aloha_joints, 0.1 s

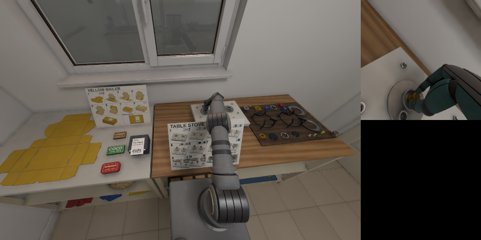R joints 5 67 -22 51 50 34 -45, 694 -120 89, 0 0 -100, 100 5 0, 5, tips 13 26 105, 14 50 106, 5 38 58. Torso joints 583. Base. Head -6 49. Camera 18 151 753, 66 -7 -75, -10 -100 0
[0.083, 1.173, -0.380, 0.882, 0.872, 0.600, -0.777, 0.07, 0.013, 0.026, 0.105, 0.014, 0.050, 0.106, 0.005, 0.038, 0.058, 0.583, 0.000, 0.000, 0.000, -0.099, 0.851]

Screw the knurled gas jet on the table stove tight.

[0.082, 1.172, -0.381, 0.883, 0.872, 0.599, -0.776, 0.13, 0.013, 0.022, 0.105, 0.014, 0.054, 0.106, 0.005, 0.038, 0.057, 0.583, 0.000, 0.000, 0.000, -0.100, 0.850]
